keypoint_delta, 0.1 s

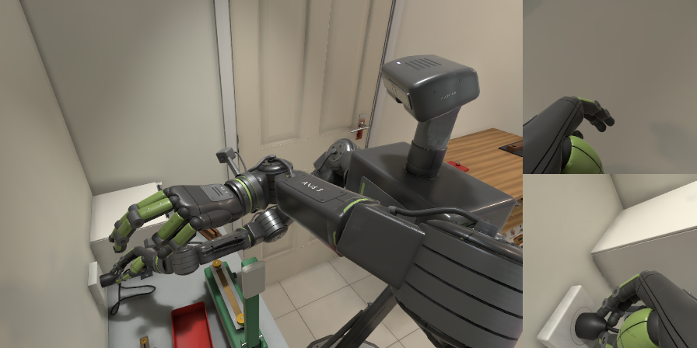R -416 660 561, -80 47 -37, -43 -1 90, 11, tips 10 32 124, 25 59 126, 6 56 125, -10 41 63, -21 40 56. L -163 286 292, -71 58 -41, 35 79 51, 70, tips 15 -4 124, 24 -89 125, 7 -89 125, -10 -40 66, -21 -39 59. Base. Camera 814, -1 51 86, 100 1 0

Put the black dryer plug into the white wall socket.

R503503499513501476490501523t505488500i500516499m500518501r500500502l501499502 L499501499498496498501503503t500500500i500500500m500500499r500500500l500500500
